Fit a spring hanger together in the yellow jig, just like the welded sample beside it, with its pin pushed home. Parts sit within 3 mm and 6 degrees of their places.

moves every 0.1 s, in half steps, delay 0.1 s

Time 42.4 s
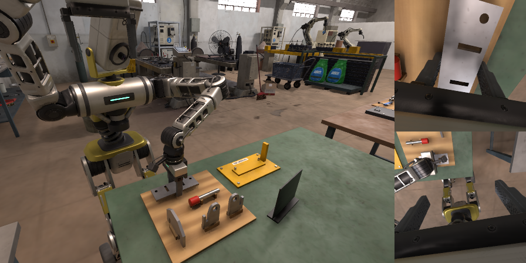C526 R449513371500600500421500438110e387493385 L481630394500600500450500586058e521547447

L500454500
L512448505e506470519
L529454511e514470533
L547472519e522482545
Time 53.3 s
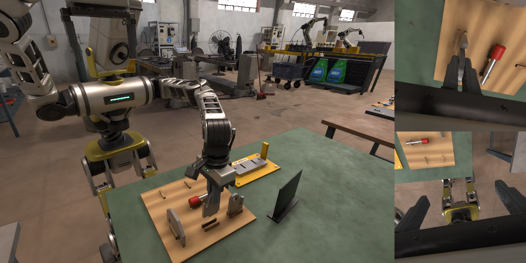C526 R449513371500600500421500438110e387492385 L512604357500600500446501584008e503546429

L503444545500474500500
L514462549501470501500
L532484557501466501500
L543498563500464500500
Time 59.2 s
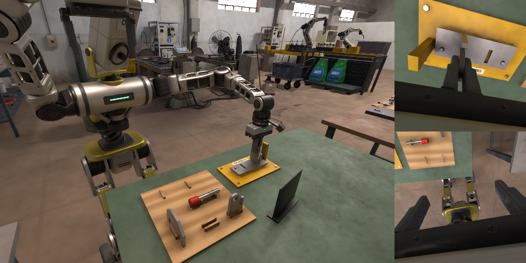C526 R448513371500600500421500438110e387492385 L565613433501600499414501449008e532545497

L500498500
L499496501
hold
hold
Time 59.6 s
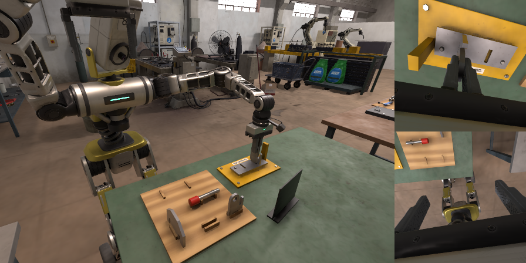C526 R449513371500600500421500438110e387492385 L565613434500600499414500449008e532545497

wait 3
L500500500
hold
L499502501
hold
L501502501
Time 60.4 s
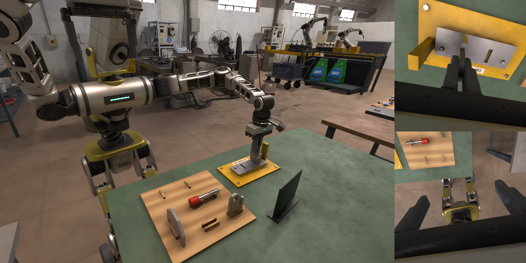C526 R449513371500600500421500438110e387492385 L565613434501600499414500449008e532545497

hold
L500502500
L499500501
L499500501
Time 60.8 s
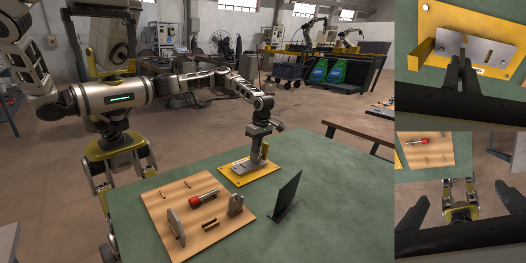C526 R449513371500600500421500438110e387492385 L565613434500600499414500449008e532546497

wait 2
L499500501
L499502501
L499504501
L499506501
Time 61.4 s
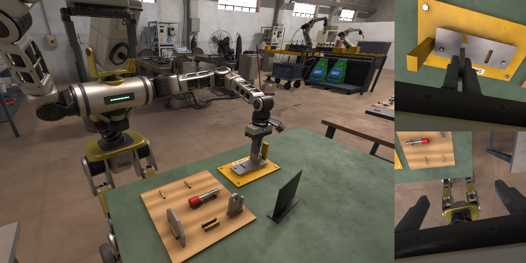C526 R449513371500600500421500438110e387492385 L565614434501600499414500449008e532546497

L500506500
L501506501
hold
L500504503
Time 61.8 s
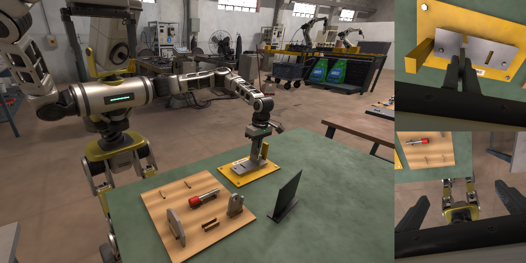C526 R449513371500600500421500438110e387492385 L565615434500600499414500449008e532546497

hold
hold
L500504503501502499522
L501502501
L500500500500500500500
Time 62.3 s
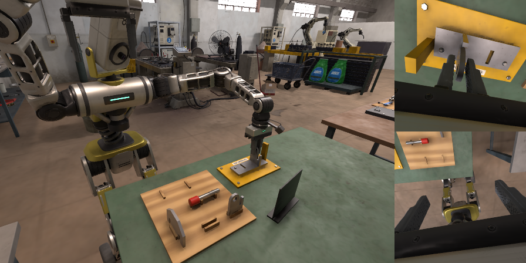C526 R449513371500600500421500438110e387492385 L565615434501600500414501450030e532546497

hold
hold
hold
L500492500
L500480500
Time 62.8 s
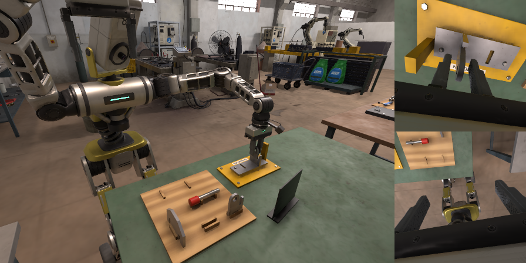C526 R449513371500600500421500438110e387492385 L565615434501600499414500449030e532546497

L500460500
L499444499
L496440493500494500500e496474496
L490450482500488500500
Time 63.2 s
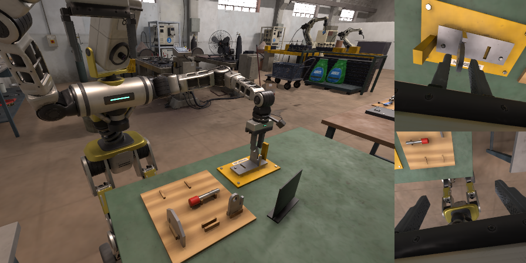C526 R449513371500600500421500438110e387492385 L565607434501600499414500449030e532544498

L481470464500478500500
L474490448500468500503
L472500439500464500500
L471502440500464500500
